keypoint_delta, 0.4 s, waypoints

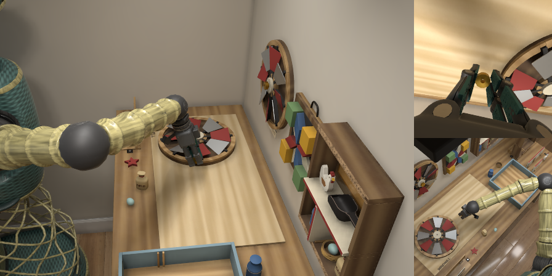R -7 963 1259, 31 95 7, -7 -5 100, 27. Camera 1065, 2 57 82, 100 -4 0

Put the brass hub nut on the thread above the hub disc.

R508501631511498524475505503
